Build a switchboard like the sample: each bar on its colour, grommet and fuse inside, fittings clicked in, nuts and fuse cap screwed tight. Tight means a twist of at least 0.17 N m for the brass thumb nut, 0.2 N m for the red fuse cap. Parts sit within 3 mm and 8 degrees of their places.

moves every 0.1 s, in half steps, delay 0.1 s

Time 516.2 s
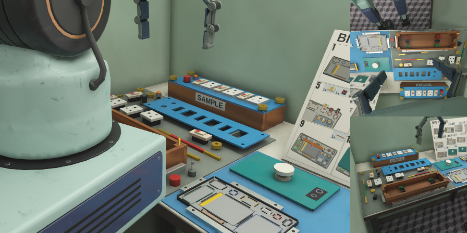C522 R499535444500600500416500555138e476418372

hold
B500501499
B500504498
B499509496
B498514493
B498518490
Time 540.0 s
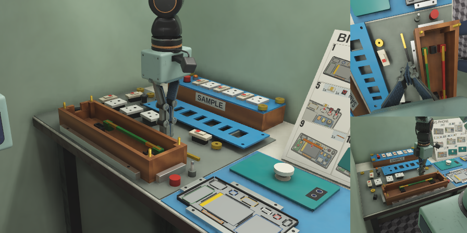C522 R495586451501600500433501426000e439447450

R500524500
R498514499
hold
hold
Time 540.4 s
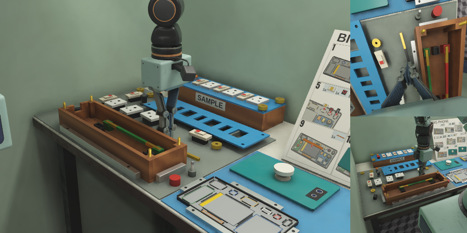C522 R495589451501600500433501426000e441450451

R504506505
R507506510
R512506514
R509506511500500500500
R505506506
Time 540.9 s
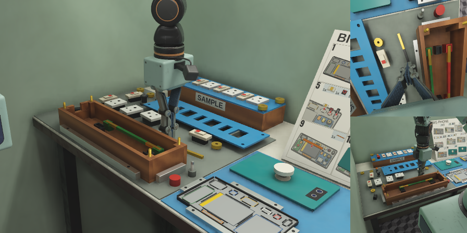C522 R497589452501600500433501426000e441451451

hold
R502498501
R502494501
R500492500
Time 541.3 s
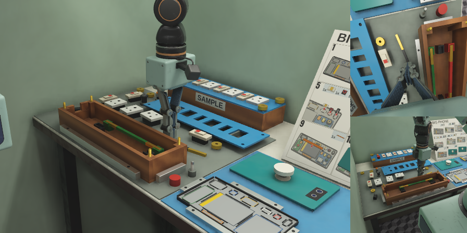C522 R497589453501600500433500426000e441451452

hold
hold
hold
R500488500
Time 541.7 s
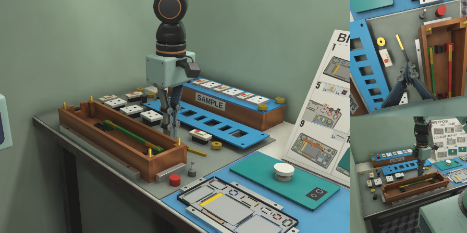C522 R498588453501600500433501426000e441451452

R500474500500500500513
R498468499
R498472499
R497480498
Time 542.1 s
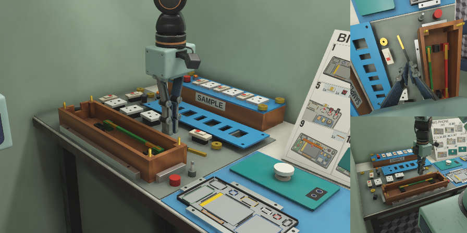C522 R497583453501600500433501426011e438448450

R497488498499500502500
R498500496
R500510497
R500510500
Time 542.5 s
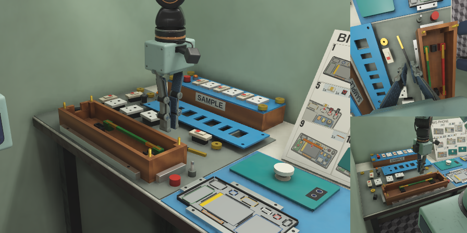C522 R497581452501600500433500426013e437446450

R500506500
hold
hold
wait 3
R502510501500494500500
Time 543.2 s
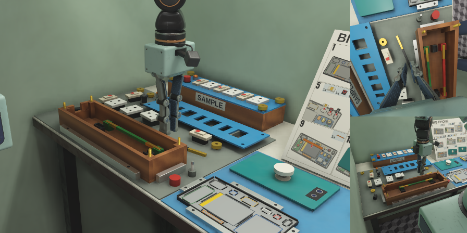C522 R497583452500600499433500426013e438447450

R500518503500490500500
R499528502500486500500
R499530502502484501500
R502528501500488500500
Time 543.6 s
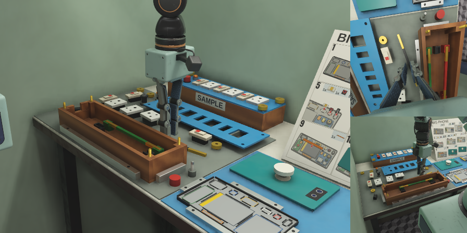C522 R497586453500600499438500422013e440449451

R502522501
R499512502
hold
R500502500500500500487
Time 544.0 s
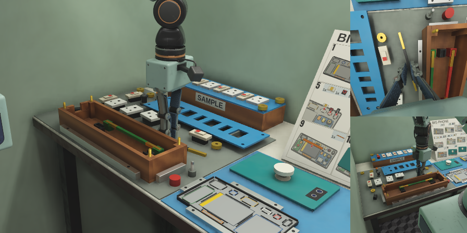C522 R497591453500600499442500418013e442451452

hold
hold
hold
hold
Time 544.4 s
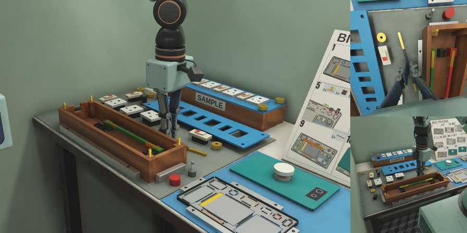C522 R497591453500600499442500418007e442452452

hold
hold
hold
R501486498
R498470499
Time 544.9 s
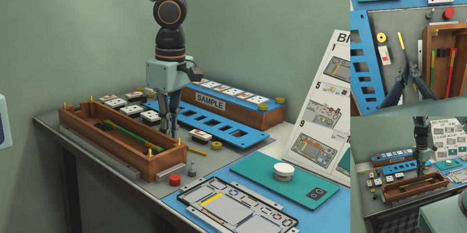C522 R497591453500600500442500418006e442452452

R497444500e476462478
R494428498e468454472
R488440496502504501500e466462478
R475460494500506500500e467472484
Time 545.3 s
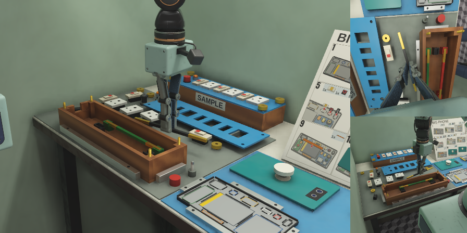C522 R496580453501600500442500419006e438444448

R453476491500510500500
R428484488500516500500
R414486483500520500500
R411488483499520502500
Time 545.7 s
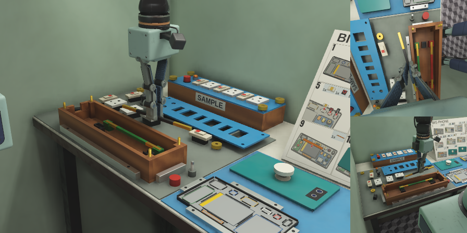C522 R486574451501600501436501424006e428437443

R433498487499514502500
R457512491499510502500
R479534495
R494550498
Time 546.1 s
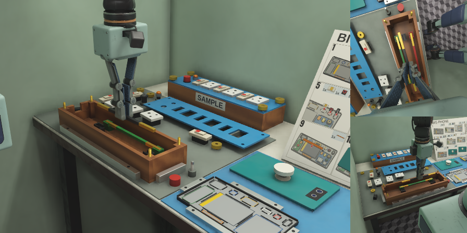C522 R472573448501600500427501432006e419432440

R498544499
R500526500
R500512500
hold
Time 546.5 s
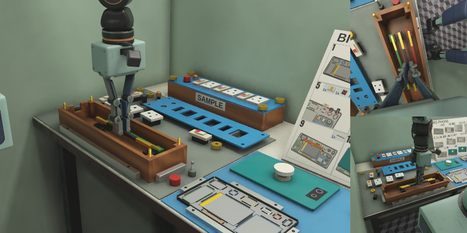C522 R471582448500600500427500432006e424437444

R500502500
R500500500
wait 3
R500502500
R500504500498500499500
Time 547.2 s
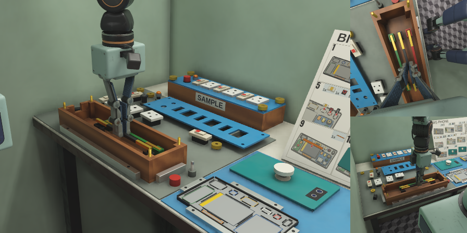C522 R471583448500600500427500432006e425437444

R500506500
R500510500
R500512500
R500510500
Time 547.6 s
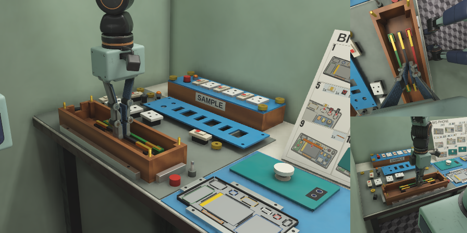C522 R471584448501600499427500432006e425438446

hold
hold
R500500500
hold
R500500500500500500510
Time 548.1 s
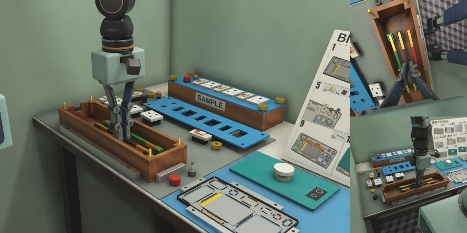C522 R471586448501600499427500432006e426439446

R500500500500500500506
hold
hold
hold
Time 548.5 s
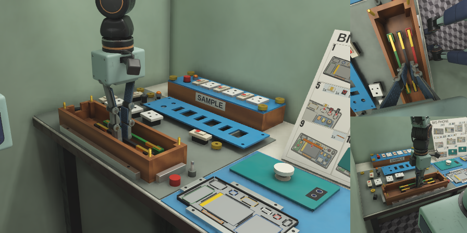C522 R471586448501600499427500432012e427439446

hold
R500484500
R499468502
R493454507500496500500
R484446518499486502509
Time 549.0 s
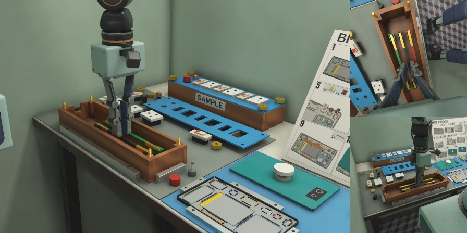C522 R470581448501600500427500432012e424437445

R465452546498468503500
R443468572499450504500
R430482590500436507500
R424492596500432507500
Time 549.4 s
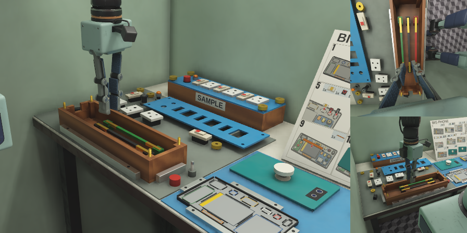C522 R461572460498600499450498414021e413432440

R423500597501432508500
R422502599503432510500
R424508596504432508500e493518520
R430518588504436508500e499524526
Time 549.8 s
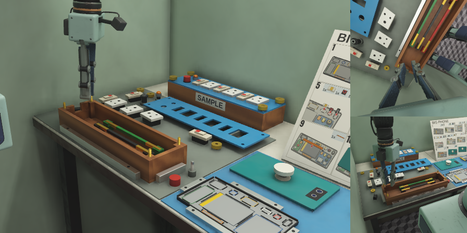C522 R444572481494600497499497400021e407435444

R445532569504452508500
R465540546504468505500
R484534523
R495524507503496502500
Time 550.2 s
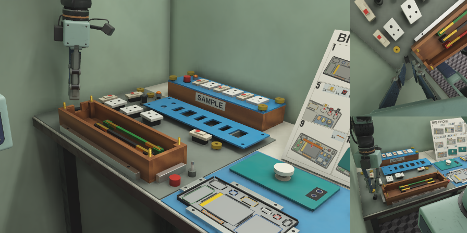C522 R434579494491600496532499405021e406442450

R500512500
R503506500
hold
hold
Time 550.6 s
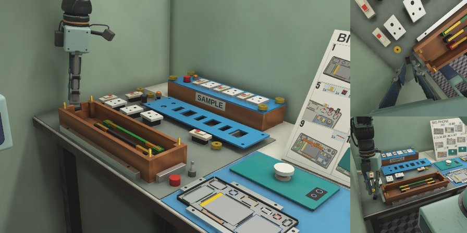C522 R434581495490599497532500405021e407443452

hold
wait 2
R498514499501502498500
R498528499
R498532499
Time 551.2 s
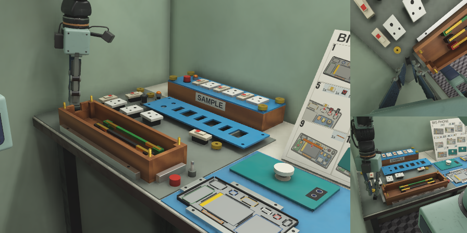C522 R433583494491600497532501405021e407444453

R501528498
R501516498
hold
hold
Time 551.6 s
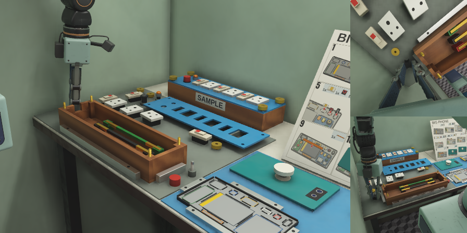C522 R434588494491600497531500405021e408447456

R500500500500500500487
hold
hold
hold
hold
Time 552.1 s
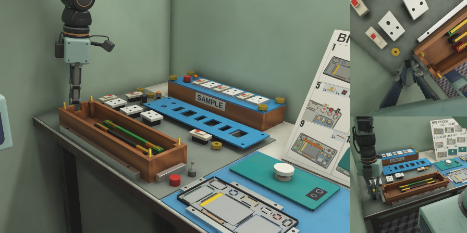C522 R434588494491600497531501405014e408447456

hold
hold
hold
R500484500
R500466500
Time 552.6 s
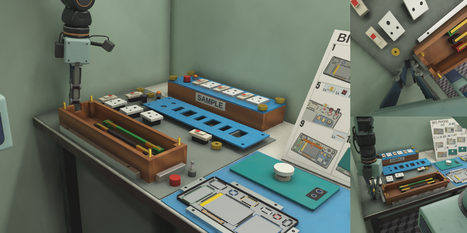C522 R434588494491600497531500405014e408447456

R501438491503492500500
R508422479506482499500
R514430460510464500500
R520454445512450501500
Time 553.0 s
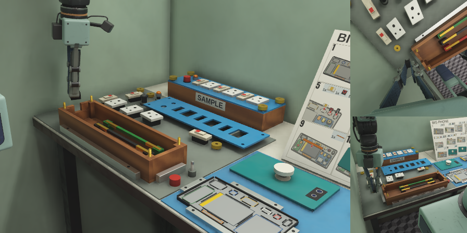C522 R435574491491600501541504409014e407438447

R518486447512452501500
R515510459510462500500
R508522479504480498500
R502520494
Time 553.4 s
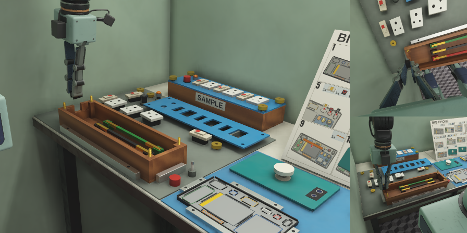C522 R438572481491599506567511427014e414430437

R500514500
R502508501500500500500
hold
R500500500
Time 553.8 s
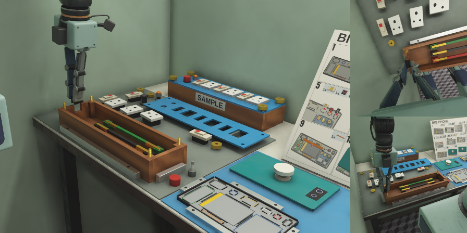C522 R438575481491599505568510427014e415431439

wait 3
R499504502503498500500
R499506502
R497506500
R494504501497500500500
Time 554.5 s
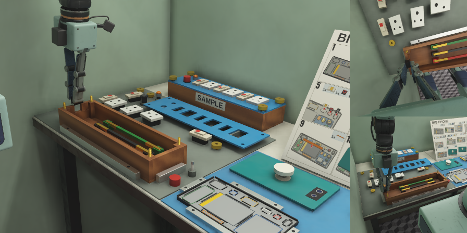C522 R438575481491599507568511428014e416431439

R495506504487500498500
R497506508476500495500e449534544
R498506506481500496500e457528536
hold
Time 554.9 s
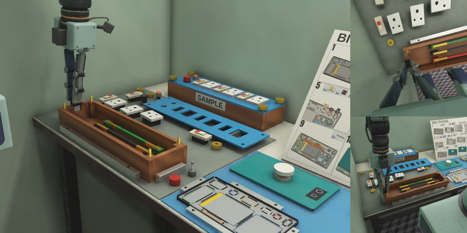C522 R437576482492600497568503427014e411435444

hold
R500508500
R500516500e493512513
R500520500e488516516
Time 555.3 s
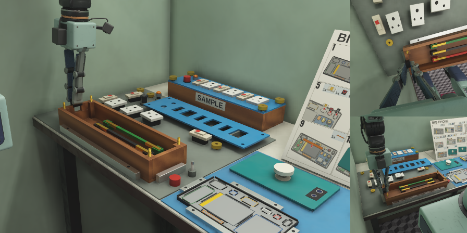C522 R437577482493600494568500427014e409437446

R500518500e491514516
R500510500
hold
hold
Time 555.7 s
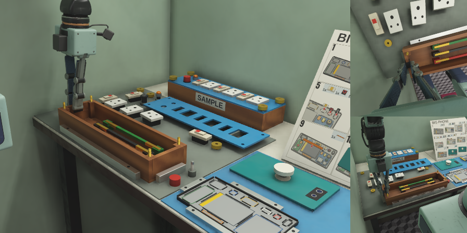C522 R437581482493600494568501427014e407440449

R500502500500500500510
R500502500500500500506
hold
hold
